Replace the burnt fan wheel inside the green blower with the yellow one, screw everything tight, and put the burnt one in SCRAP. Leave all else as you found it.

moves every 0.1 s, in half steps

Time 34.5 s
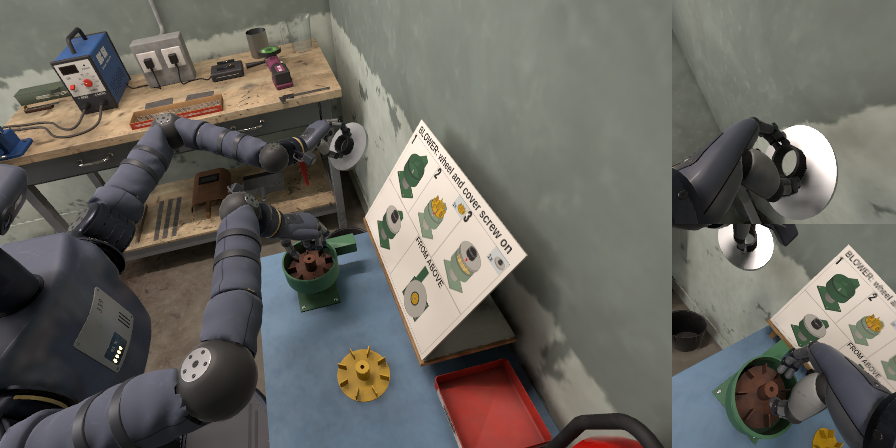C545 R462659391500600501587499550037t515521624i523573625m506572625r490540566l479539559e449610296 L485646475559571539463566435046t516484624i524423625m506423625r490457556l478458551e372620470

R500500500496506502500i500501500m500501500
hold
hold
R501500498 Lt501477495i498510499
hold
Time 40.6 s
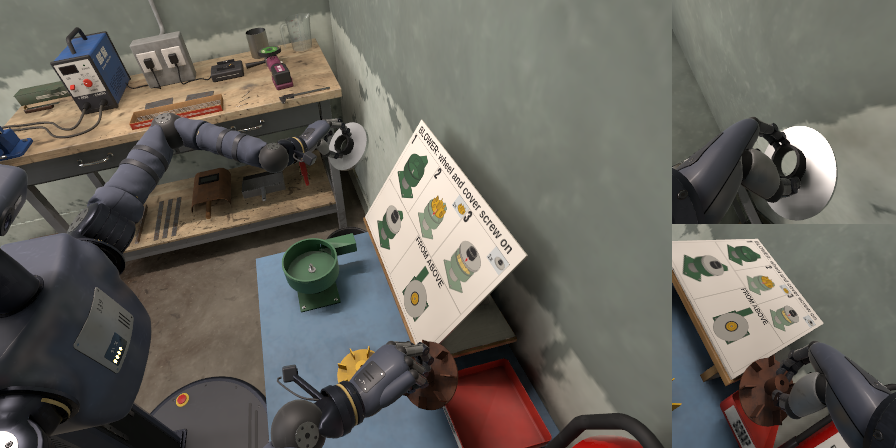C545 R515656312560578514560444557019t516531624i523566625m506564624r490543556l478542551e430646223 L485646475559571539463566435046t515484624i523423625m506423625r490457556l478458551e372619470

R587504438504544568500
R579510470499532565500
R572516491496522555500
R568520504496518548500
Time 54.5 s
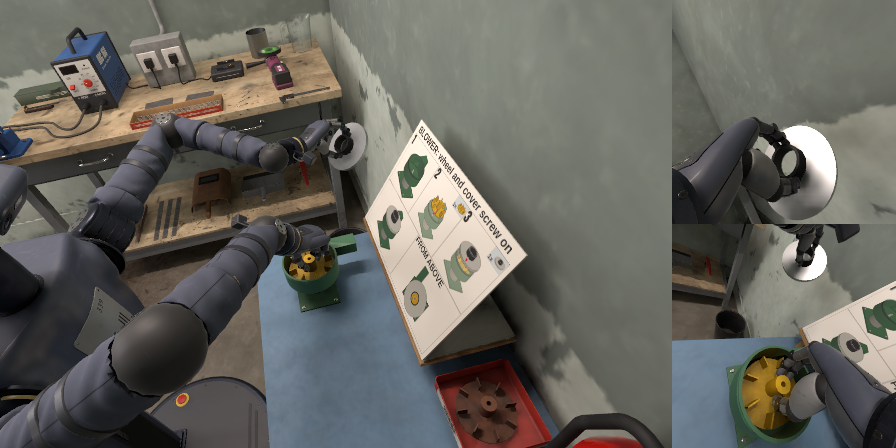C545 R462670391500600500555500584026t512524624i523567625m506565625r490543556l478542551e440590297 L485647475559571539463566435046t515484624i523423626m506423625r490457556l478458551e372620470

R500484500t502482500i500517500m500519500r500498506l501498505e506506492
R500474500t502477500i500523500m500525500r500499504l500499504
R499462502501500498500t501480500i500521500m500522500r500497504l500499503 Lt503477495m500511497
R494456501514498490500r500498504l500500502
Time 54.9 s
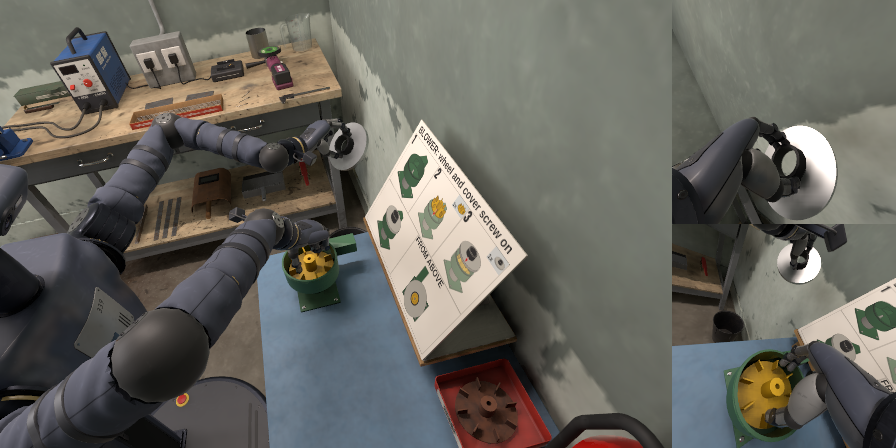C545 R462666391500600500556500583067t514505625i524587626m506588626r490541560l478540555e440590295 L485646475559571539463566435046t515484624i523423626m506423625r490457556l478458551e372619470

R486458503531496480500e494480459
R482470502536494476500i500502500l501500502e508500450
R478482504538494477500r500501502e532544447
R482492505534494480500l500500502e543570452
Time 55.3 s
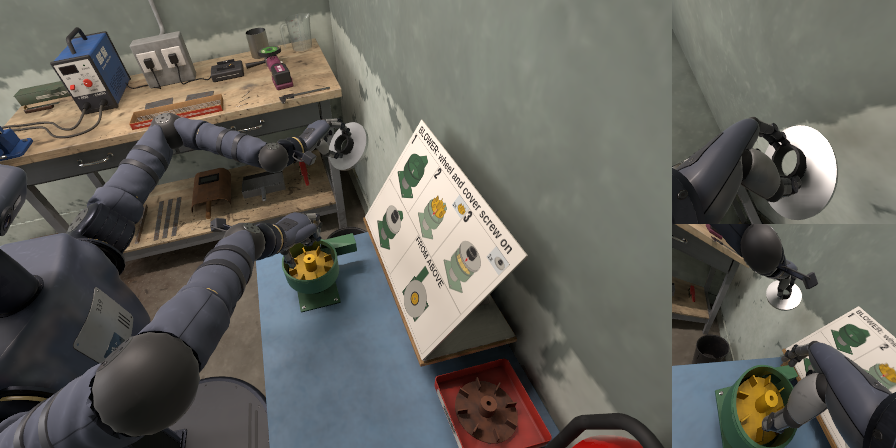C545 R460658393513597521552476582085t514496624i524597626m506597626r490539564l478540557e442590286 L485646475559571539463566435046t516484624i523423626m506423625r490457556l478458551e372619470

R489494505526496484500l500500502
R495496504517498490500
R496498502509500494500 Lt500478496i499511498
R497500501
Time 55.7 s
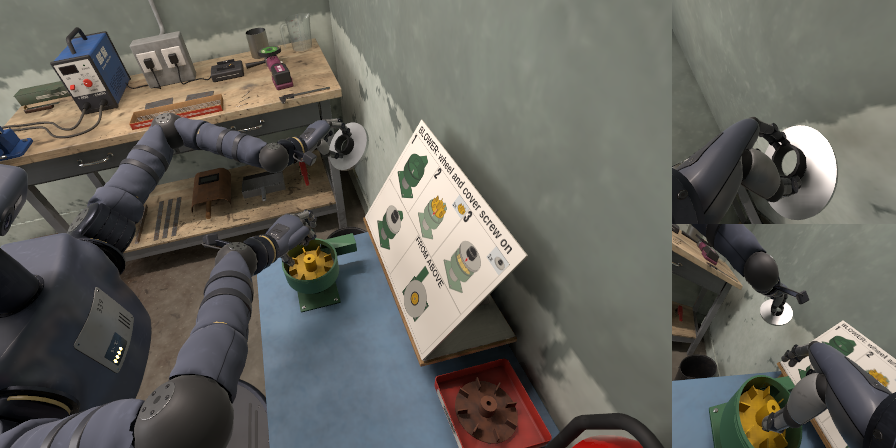C545 R458657394522590537546456577085t514496624i524597626m506597626r490540566l478540559e447600281 L485646475559571539463566435046t516484624i523423626m506423625r490457556l478458551e372619470

hold
hold
R505510493
R506518487
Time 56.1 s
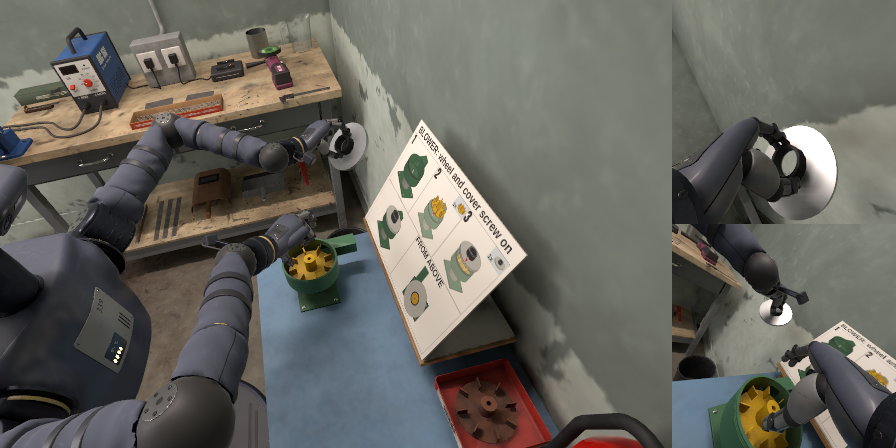C545 R458657394523590537546456577085t514496624i524597626m506597626r490540566l478540559e448601280 L485646475559571539463566435046t515484625i524424625m506423625r490457556l478458551e372619470

R508528489
R506532492
R503536495
R500534500e508524503
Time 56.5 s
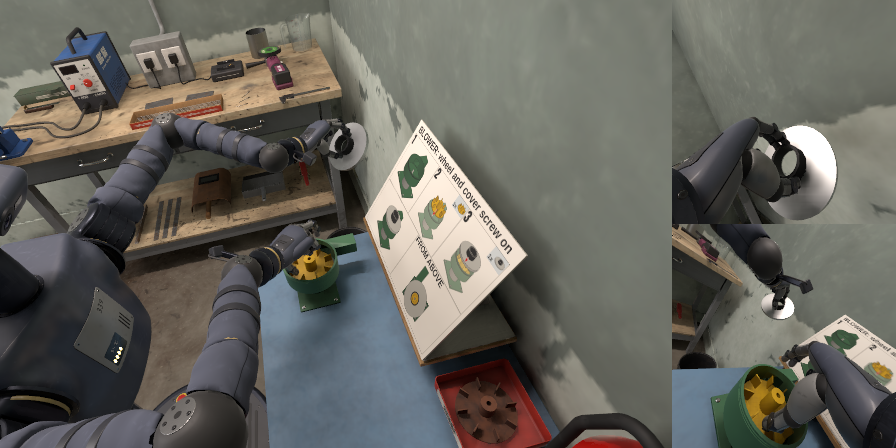C545 R460664392522590537547456577085t514496624i524597626m506597626r490540566l478540559e450607279 L485646475559571539463566435046t515484625i524424625m506423625r490457556l478458551e372619470

R493524507
R486514517
R483504527t501500500
R484500537
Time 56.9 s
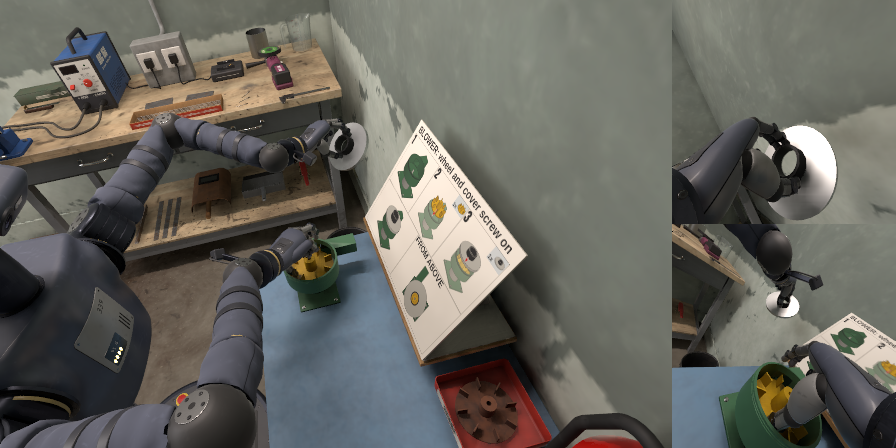C545 R458667396522590537546456577085t513497624i524597626m506597626r490540566l478540559e450610283 L485646475559571539463566435046t515484625i524424625m506423625r490457556l478458551e372620470

R491500548t502500500
R503500556t503501500e495502553
R525500559e492500553
R546498556e492502550
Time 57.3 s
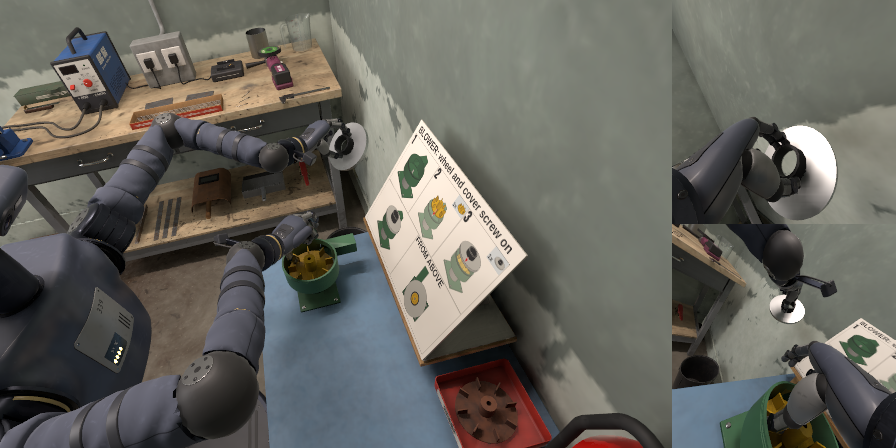C545 R457668405522590537546457577086t515495624i524597626m506597626r490540566l478540559e449610294 L485646475559571539463566435046t515484625i524424625m506423625r490457556l478458551e372620470

R565498536e496504531
R576500509e500504507
R576500478t500502500e504500481
R566500454t499502501e507498461
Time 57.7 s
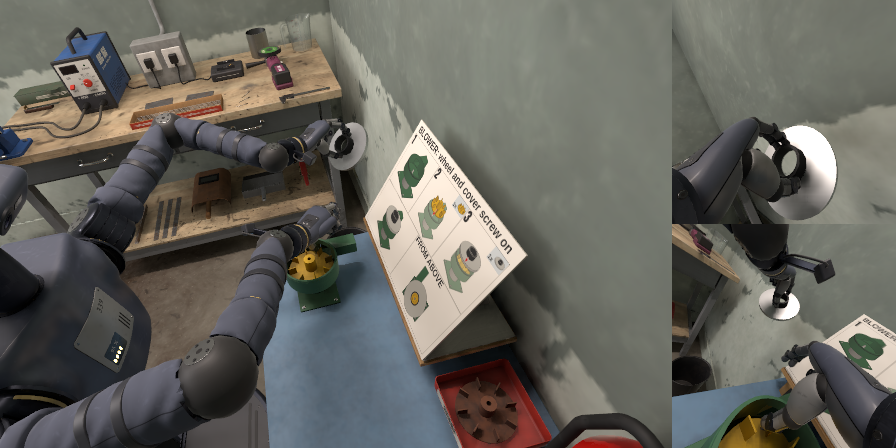C545 R473668410522590537546457577085t517496624i524597626m506597626r490540566l478540559e449610296 L485647475559571539463566435046t515484625i524424625m506423625r490457556l478458551e372619470

R543498435t498502500e508494440
R516500424t497501500
R485500424
R459500433t497498500
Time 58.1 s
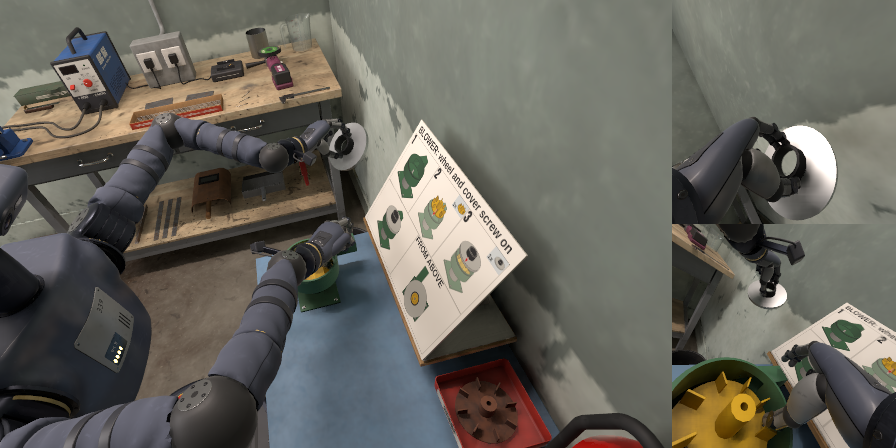C545 R478668396523590538547456577082t516500625i524597626m506597626r490540566l478540559e451610282 L485647475559571539463566435046t515484625i524424625m506423625r490457556l478458551e372619470

R437500454
R426500477t499497500e499502480
R423500510t500497499e500498510
R430500537e501500540
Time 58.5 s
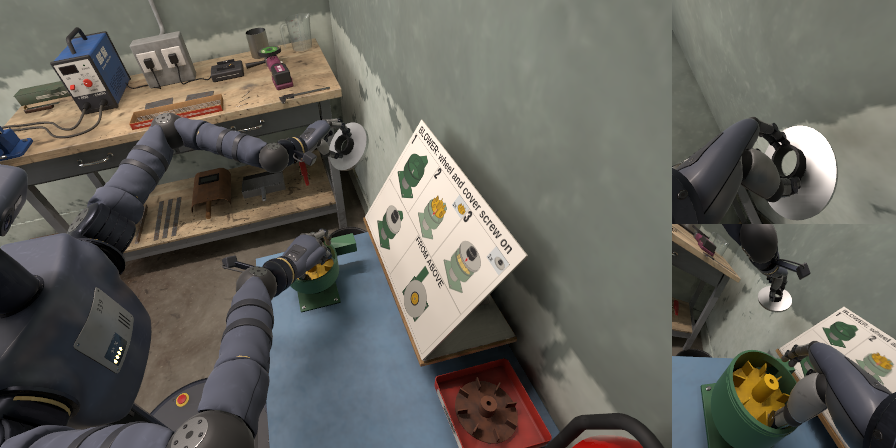C545 R464667390523590538547456577084t513498625i524597626m506597626r490540566l478540559e451611276 L485646475559571539463566435046t515484625i524424625m506423625r490457556l478458551e372619470

R447502558t501497499e501502562
R471500573t502497500e497502578
R502500577t503498500e494502576
R529500571t503500500e493504563
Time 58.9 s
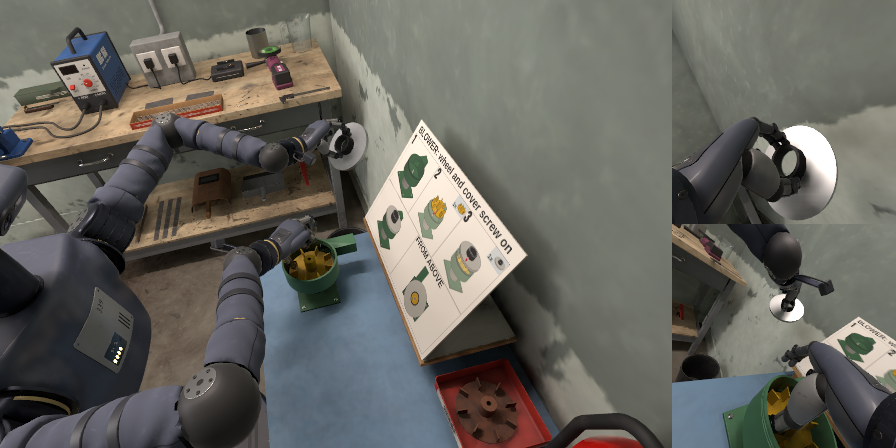C545 R457668404522590537546457577088t513494624i524597626m506597626r490540566l478540559e450612291 L485646475559571539463566435046t515484625i524424625m506423625r490457556l478458551e372619470

R554500552t503502500e494504544
R570498529t502503501e496504524
R578498500t501504501e500502500
R574498474t500504501e503496478
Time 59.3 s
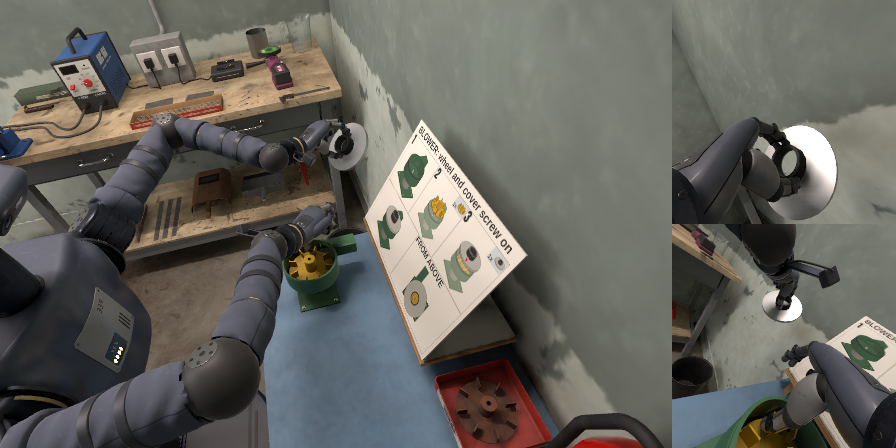C545 R470668412522590537547457577087t517495624i524597626m506597626r490540566l478540559e449612297 L485647475559571539463566435046t515484625i524424625m506423625r490457556l478458551e372620470

R558498448e508496454
R538500431t498503500e508498435
R508500422e508500422
R480500423t497500500e505502423
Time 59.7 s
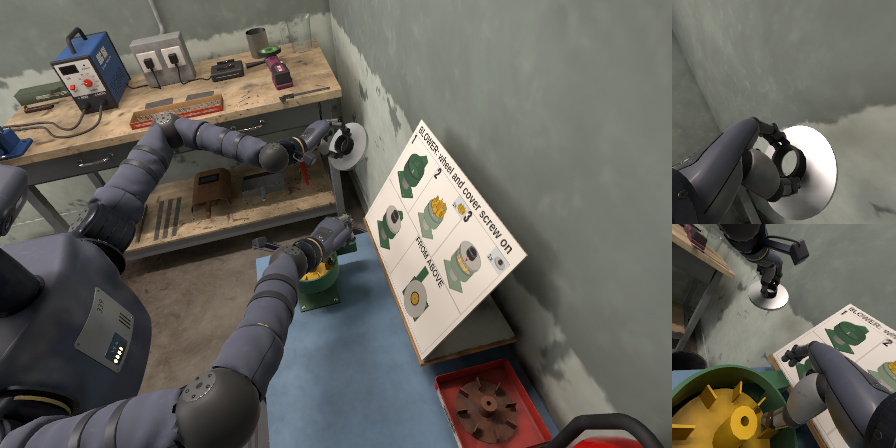C545 R479668399523590538547456577082t517500625i524597626m506597626r490540566l478540559e451611285 L485647475559571539463566435046t515484625i524424625m506423625r490457556l478458551e372620470

R453500438e502504433
R434502459t498497500e500506454
R423502488t499497499e500504486
R424500515t499497499e501502520
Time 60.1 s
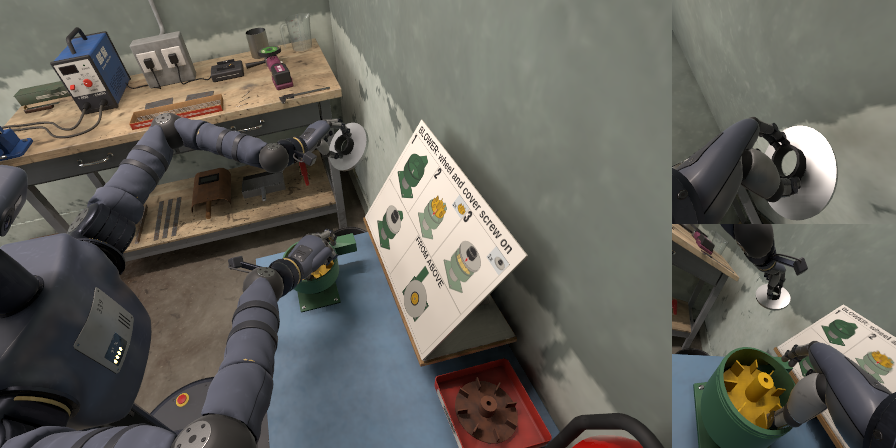C545 R467668389523590538547456577083t514499625i524597626m506597626r490540566l478540559e451613275 L485646475559571539463566435046t515484625i524424625m506423625r490457556l478458551e372620470

R436500543t500496499e502502546
R451502561e500502566
R474500565t503497500e498502567
R496500558e496502555
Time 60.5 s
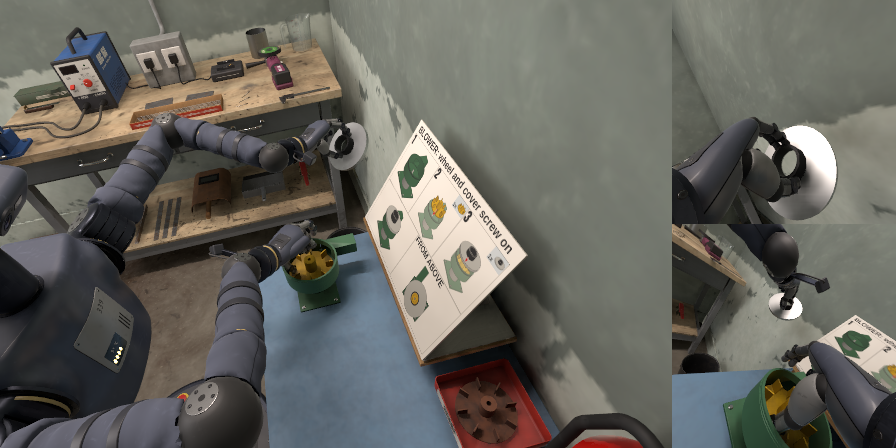C545 R456668400523590537546456577087t513495624i524597626m506597626r490540566l478540559e451613287 L485646475559571539463566435046t515484625i524424625m506423625r490457556l478458551e372620470

R509498543t503500500e497502537
R512498528e497502525
R508498513t502502501e499502512
Rt502503501e501502503
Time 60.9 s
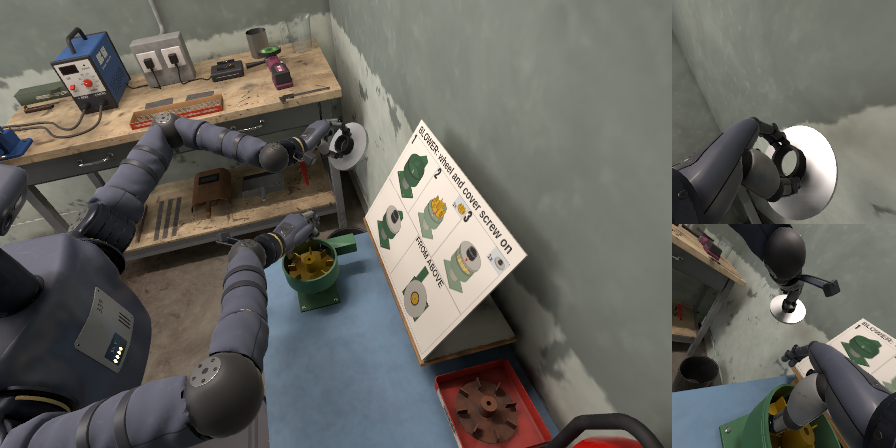C545 R458668407522590537547457577088t515494624i524597626m506597626r490540566l478540559e450613293 L485646475559571539463566435046t515484625i524424625m506423625r490457556l478458551e372619470

hold
Rt501504501
R503500502
R514500512 Lt502477495
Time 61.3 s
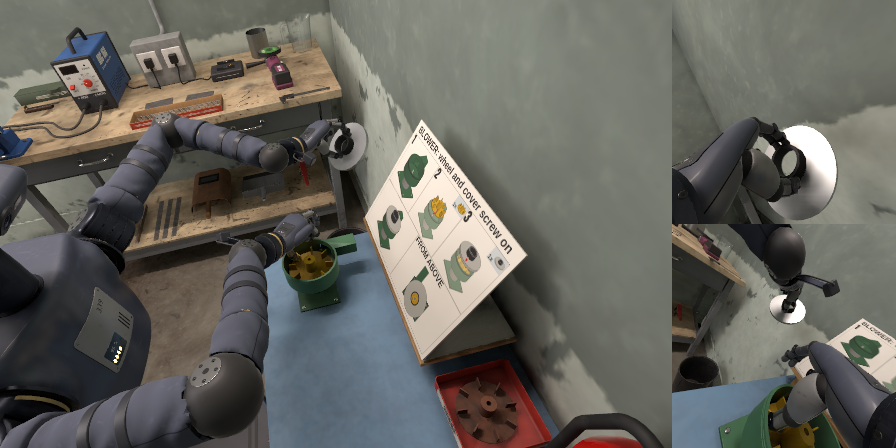C545 R458668407522590537547456577086t516496625i524597626m506597626r490540566l478540559e450613293 L485646475559571539463566435046t515484625i524424625m506423625r490457556l478458551e372619470

R526500523t500503500
R542500524t499503500
R556500517e496498512
R566500500e498494499
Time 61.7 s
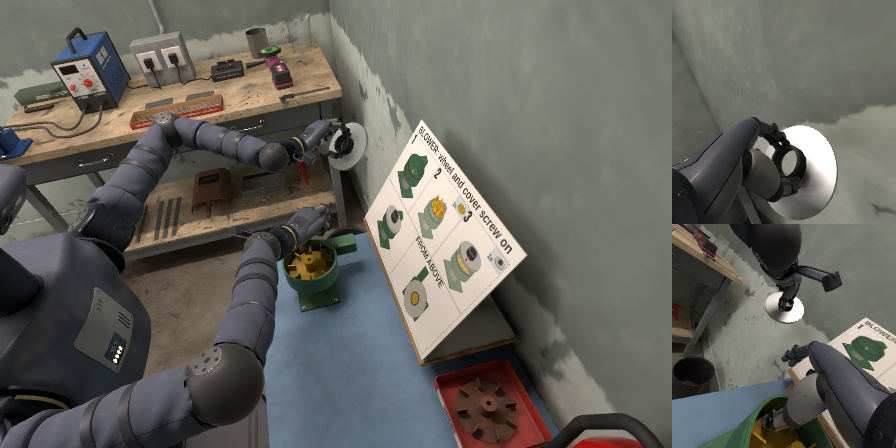C545 R466668412522590537547457577084t516498625i524597626m506597626r490540566l478540559e449614297 L485647475559571539463566435046t516484624i524423625m506423625r490457556l478458551e372619470

R568498479e501494484
R558498455t498501500e506496460
R541500438e507494441
R516500428t498500500
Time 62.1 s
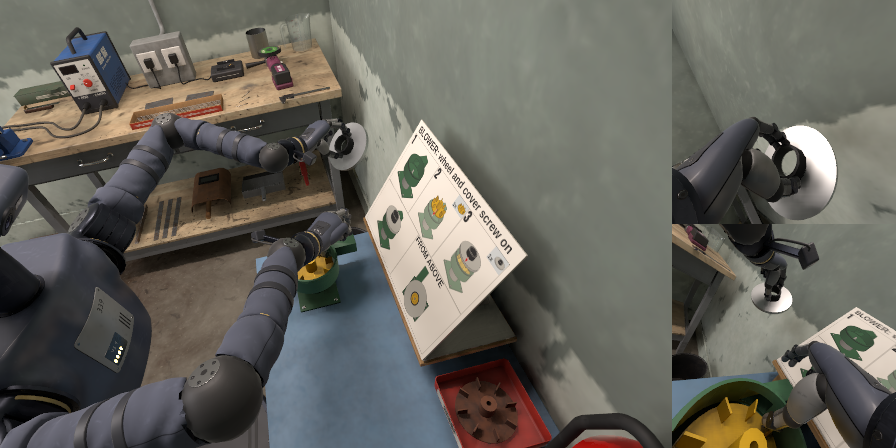C545 R478668404522590537547456577083t516499625i524597626m506597626r490540566l478540559e450612290 L485646475559571539463566435046t516484624i524423625m506423625r490457556l478458551e372620470

R493500427t498499500
R466500437t498498500
R449502450t498497499
R443502470t499497499
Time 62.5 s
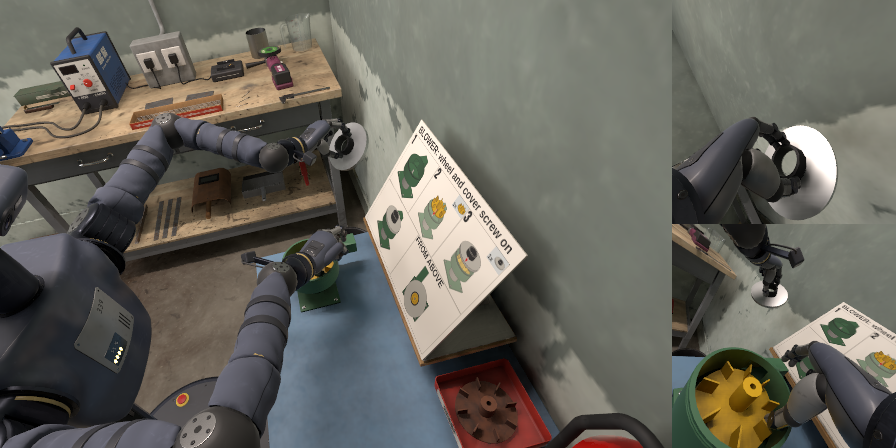C545 R473668391523590538546456577083t514499625i524597626m506597626r490540566l478540559e451614276 L485646475559571539463566435046t516484624i524423625m506423625r490457556l478458551e372620470

R448500488t500497499e499498487
R458500500t501495499e500498500
R465500505t504492499e500498507
R472500505t506490499e500498510
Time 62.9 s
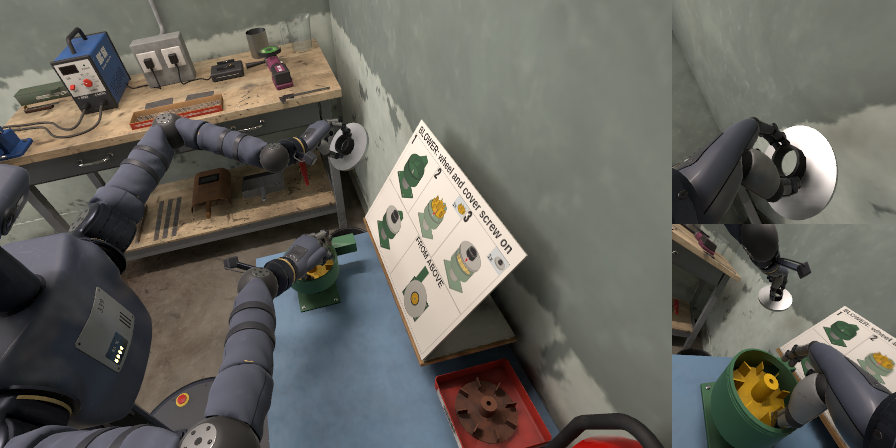C545 R466668390523590537546456577079t509503624i524597626m506597626r490540566l478540559e451614275 L485647475559571539463566435046t516484624i524423625m506423625r490457556l478458551e372620470

R477500506t508489499
Rt510488499
Rt512488499
Rt515487498
R486500503t516487498
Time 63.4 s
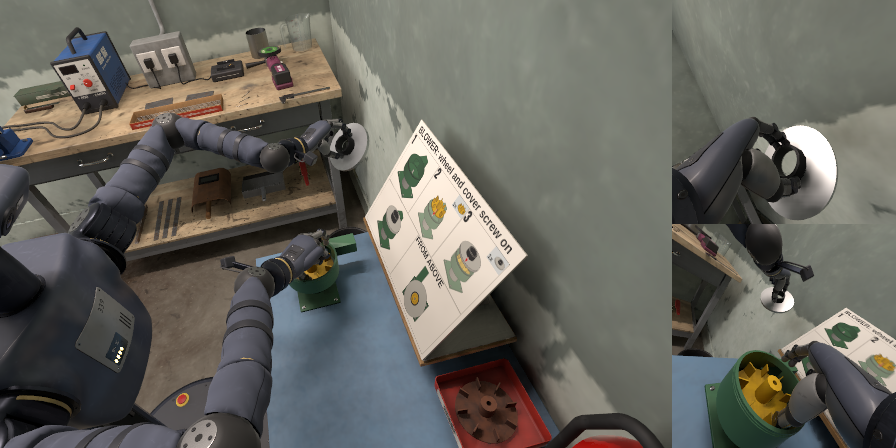C545 R464668390523590537546456577081t507501625i524597626m506597626r490540566l478540559e451614275 L485647475559571539463566435046t516484624i524423625m506423625r490457556l478458551e372619470

Rt518486497
R494498498t518485497
R503498495501500503500t519485497 L495496494
R507492493t518485497 L490496476492496502500
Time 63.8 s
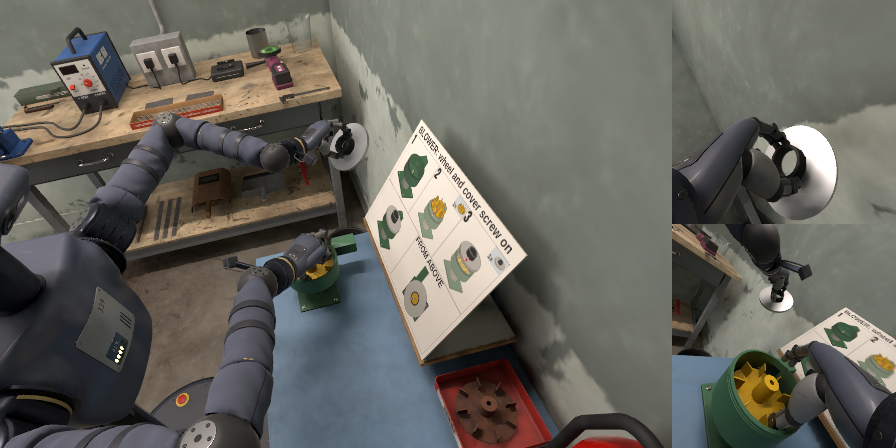C545 R466668390523590537545456577083t515499625i524597626m506597626r490540566l478540559e451614275 L485647475559571538463566435046t516484624i524423625m506423625r490457556l478458551e372619470

R509484494t515486496 L484496453482490502500
R504470498t511488496 L476496425472482505500
R499456494t507491497 L471502405467474509500
R500442476501504496500t504493498e484454477 L469502391463470511500
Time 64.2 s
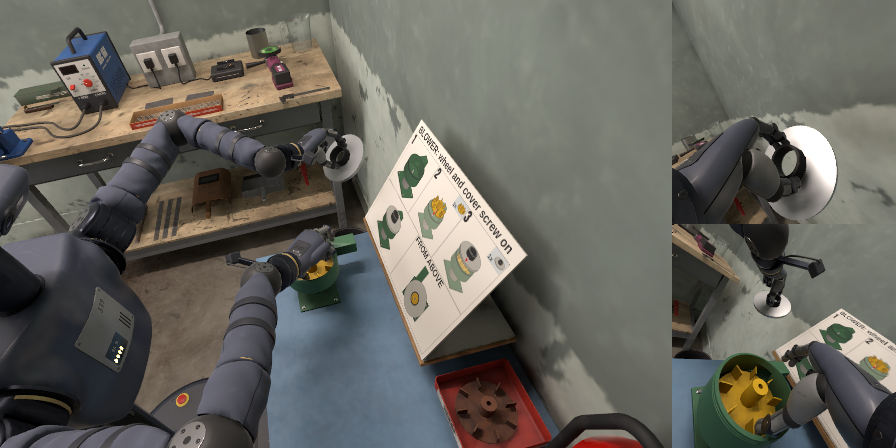C545 R468663389523590538546456577093t524488622i524597626m506597626r490540566l478540559e450610273 L481648461552579531470552420046t516484624i524423625m506423625r490457556l478458551e379616467

R509442452502508490500t501500500e482460456 L468504385459468513500
R524460419503514482500t493506502e483486427 L469504383460466516500
R533480394503516478500t490509502e483512405 L470504382461464517500e578462444
R537488384504516476500t491508502e478528395 L471506380465462519500e574444432
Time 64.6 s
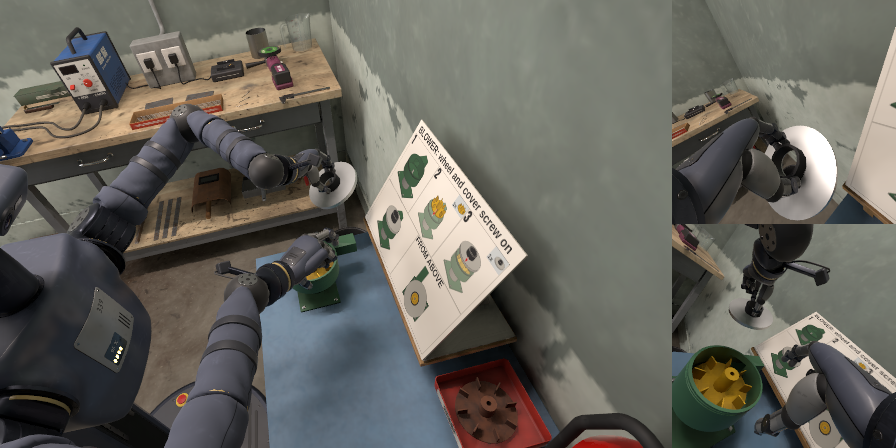C545 R473654373537585537546449572090t521492624i524597626m506597626r490540566l478540559e447606259 L474649436539591518489524403046t516484624i524423625m506423625r490457556l478458551e394609458

R535490383505516475500t494505501e473534396 L470506379468464522500e565426421
R532492388505516475500e466536401 L467506382473466525500e557418408
R529492396504516476500 L468506385476466527500e549418398
R526494413504512481500 L471508387482470529500e544428392
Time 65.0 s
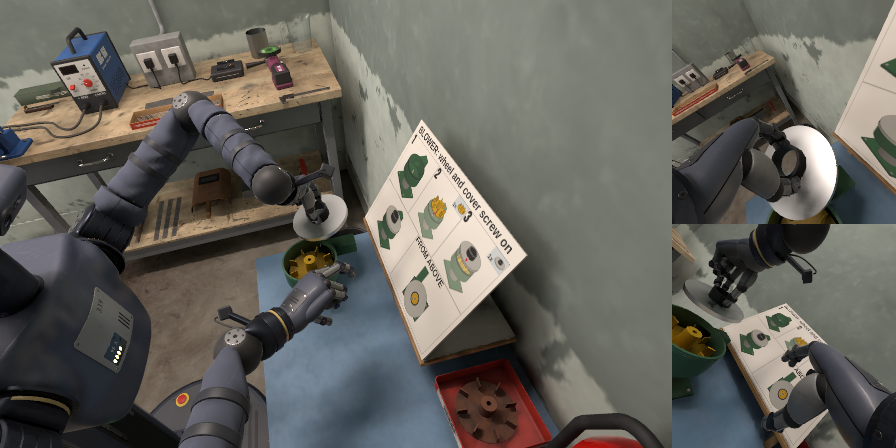C545 R481652349556575535544437564085t515497625i524597626m506597626r490540566l478540559e440614237 L467651411520598506512504401046t516484624i524423625m506423625r490457556l478458551e407593440

R520496436503508485500 L474510394487474530500e539444391
R512498465 L479516415492482526500e529458406
R504500491499502497500 L487522442495488518500e522480433
L493528471496492509500e517500465
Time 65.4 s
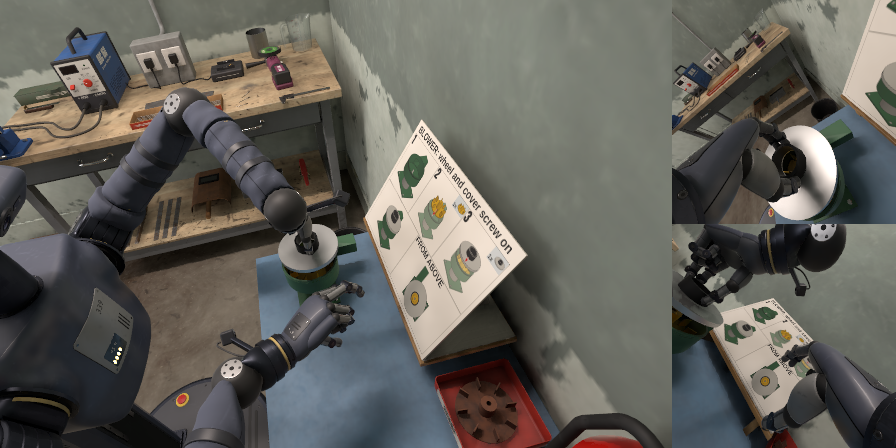C545 R484651340562571534542433562085t515497625i524597626m506597626r490540566l478540559e436617230 L462655392502600501525501403046t516484624i524423625m506423625r490457556l478458551e414584421

L498530492
L500522500
hold
L498500499
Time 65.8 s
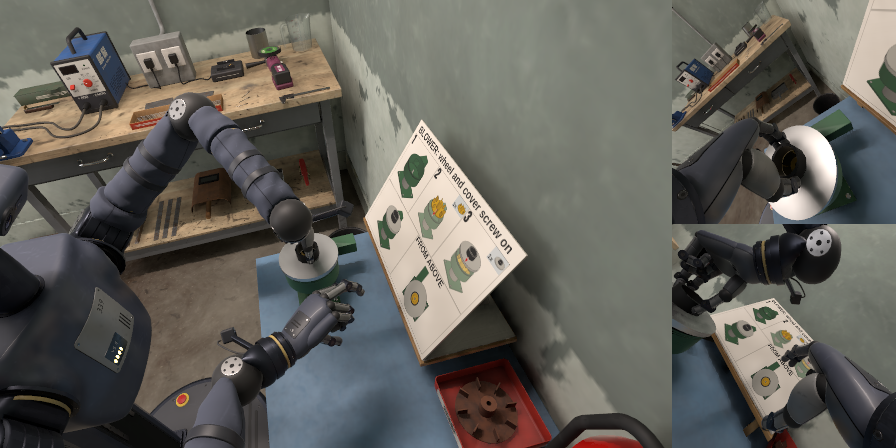C545 R484651341562571534542434562085t515497625i524597626m506597626r490540566l478540559e436617230 L462660391500600500527500404046t516484624i524423625m506423625r490457556l478458551e416586420

hold
hold
L499502502
L498502503
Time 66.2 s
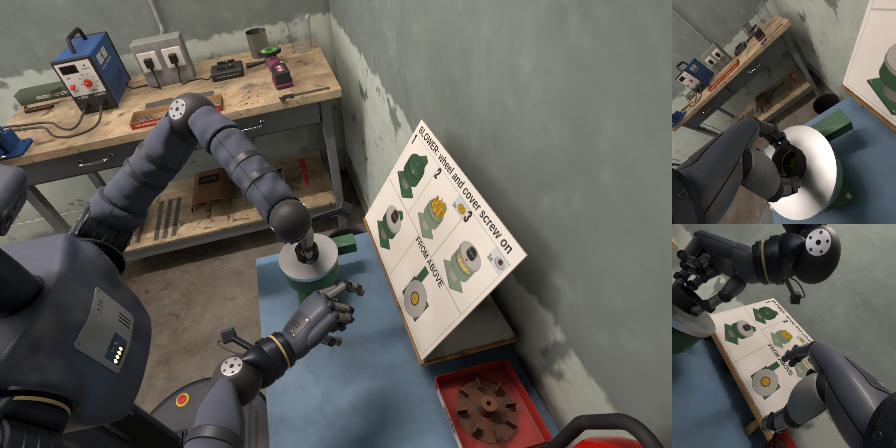C545 R484651341562571534542434562085t515497625i524597626m506597626r490540566l478540559e436617230 L462660391500600500527500404046t516484624i524423625m506423625r490457556l478458551e416586420

L498504503
L499506502
L500510500t500478496
L500510500
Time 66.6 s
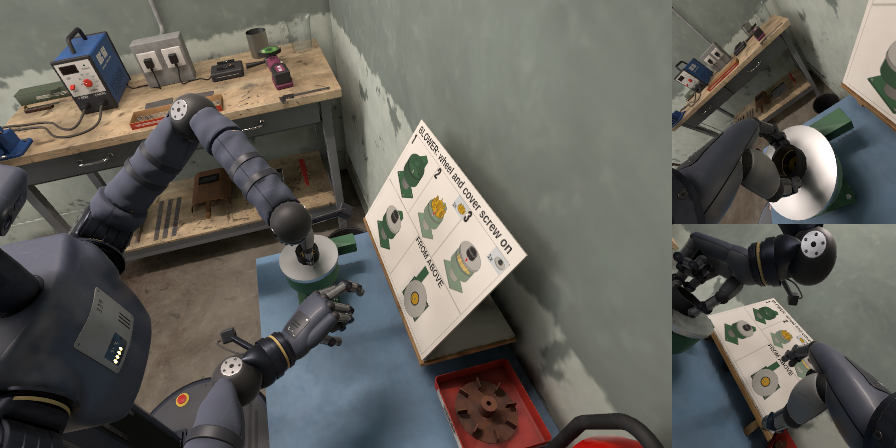C545 R484651341562571534542434562085t515497625i524597626m506597626r490540566l478540559e436617230 L462662391500600500527500404046t516484624i524423625m506423625r490457556l478458551e416587420

L500506500
hold
hold
R500500500
L500504500499508502500
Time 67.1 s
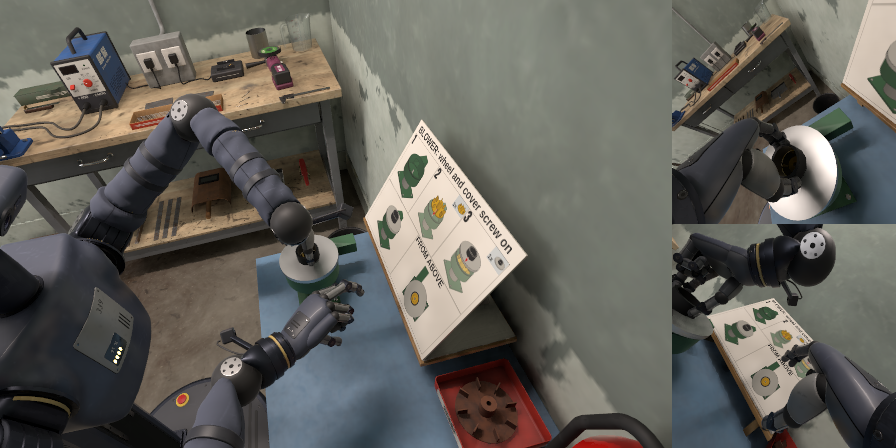C545 R484651341562571534542434562085t515497625i524597626m506597626r490540566l478540559e436617230 L462662391500600500527500404046t516485625i524424625m506423625r490457556l478458551e416587420

L500504500499544502500
L503504499500586500500
L503504499500612500500e458488556
L503504499500620500500
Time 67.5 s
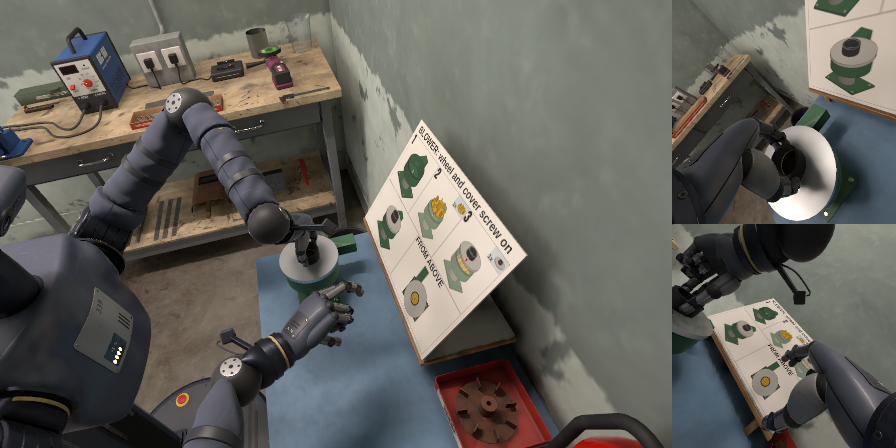C545 R484651341562571534542434562085t515497625i524597626m506597626r490540566l478540559e436617230 L462662391500600500475500403046t515484624i523424625m506423625r490457556l478458551e411586427

L501506498500622500500e441508588
L501506498498624499500
L498504499498622499500e428540601
L498504499500618500500
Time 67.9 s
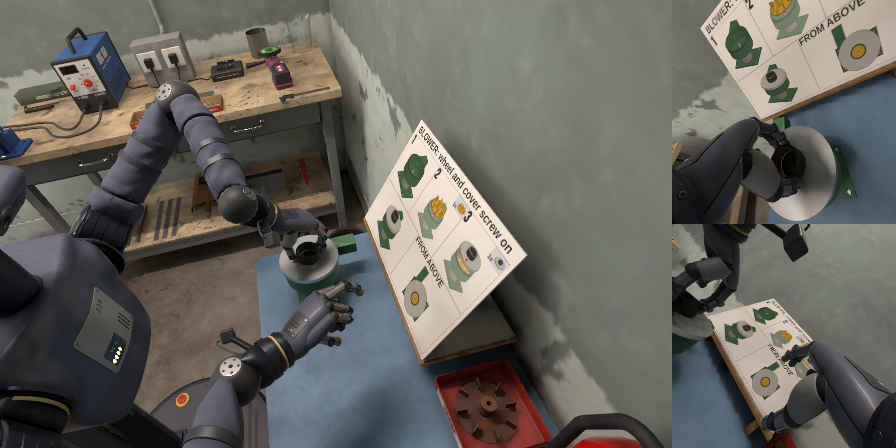C545 R484651341562571534542434562085t515497625i524597626m506597626r490540566l478540559e436617230 L462662391500600500409500457046t515484624i523424625m506423625r490457556l478458551e397590446

L498504499500608500500e439552574
L498504499500596500500
L498504499498590499500
L498504499498586499500
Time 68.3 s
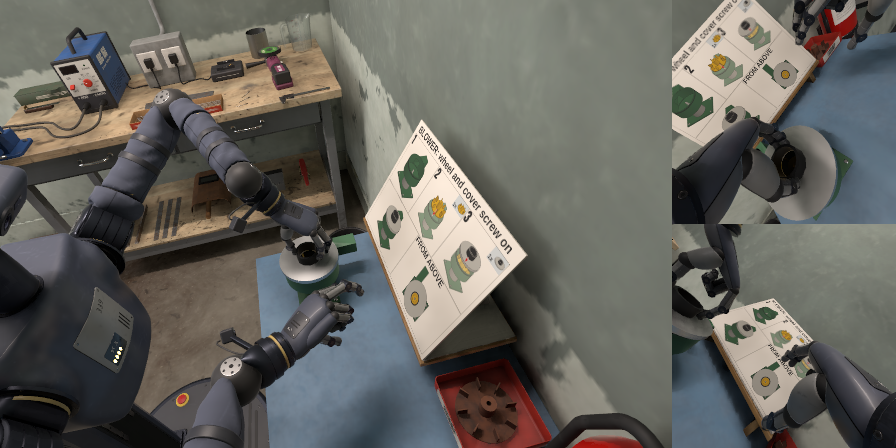C545 R484651341562571534542434562085t515497625i524597626m506597626r490540566l478540559e436617230 L462662391500600501404499528046t515485624i523424625m506423625r490457556l478458551e387600459

L498504499498582499500e491554528
L500504500500580500500e510572521
L500504500500584500500e524586514
L499506502499588502500e538588502
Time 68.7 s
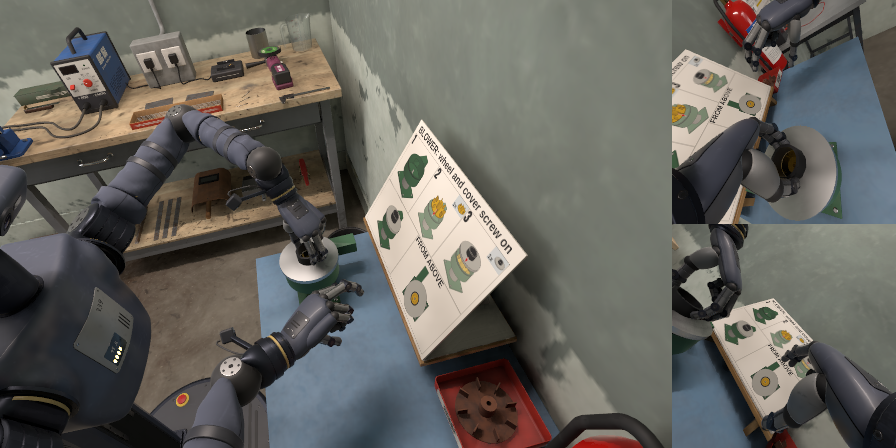C545 R484651341562571534542434562085t515497625i524597626m506597626r490540566l478540559e436617230 L462662391500600501436499577046t515485624i523424625m506423625r490457556l478458551e388614463

L499506502499596502500e555580484
L499506502499608502500t502477495
L499506502499618502500
L499506502500624500500
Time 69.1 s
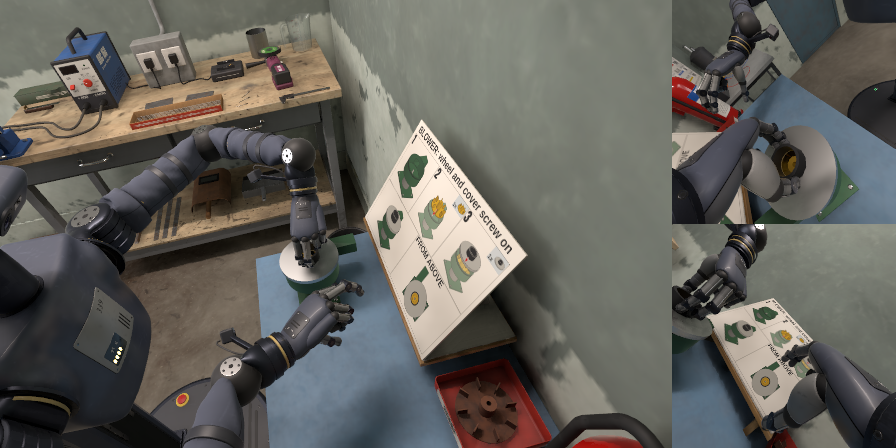C545 R484651341562571534542434562085t515497625i524597626m506597626r490540566l478540559e436617230 L462662391500600500507500600046t515484624i523423625m506423625r490457556l478458551e402626457

L499506502500622500500t501486498i499506499m500507498e582500428
L499506502502618501500t500498500i500501500m500501500
L499506502502598501500t500501500i500499500m500499500e557494435
L499504502501558503500t500503500i500498500m500498500
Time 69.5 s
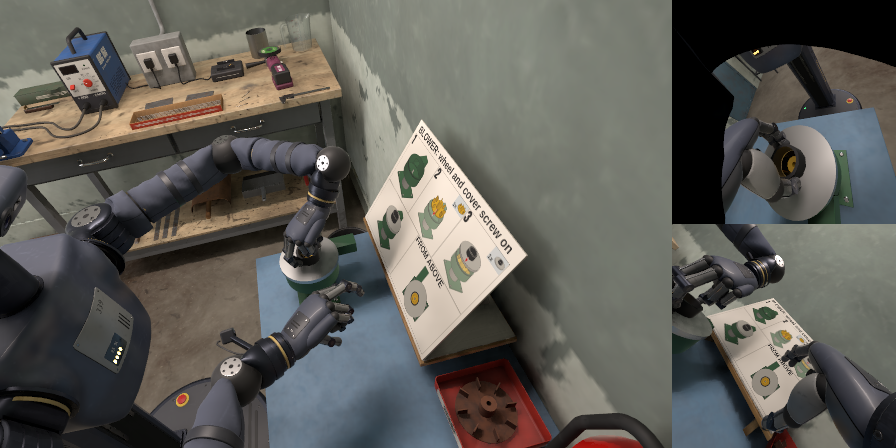C545 R484651341562571534542434562085t515497625i524597626m506597626r490540566l478540559e436617230 L461662391501600500573500568048t516486624i523423625m506423625r490457556l478458551e417626443

L502500501502524501500t499503500i500496500m500496500
L500498500t499506500i500494500m500494500r500501501l500501501
Lt499506500i500493500m500493500r500501502l500500503
Lm500495500r500501505l500501504
